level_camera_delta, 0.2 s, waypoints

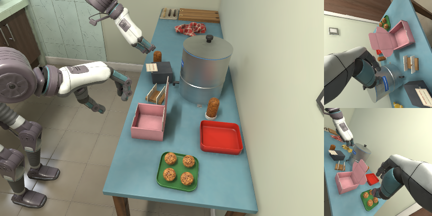R -127 406 464, 31 93 21, 77 -37 51, 48, tips 21 24 153, 30 92 154, 6 93 154. L -50 453 882, 54 68 50, -49 -22 84, 20, tips 21 -38 153, 30 -78 154, 6 -78 155. Base. Camera 759, 2 68 73, 100 -4 0

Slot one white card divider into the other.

R500500500500500500499t500500500m500500500 L514498503485488499501t500500500i500500500m500500500 B500500500
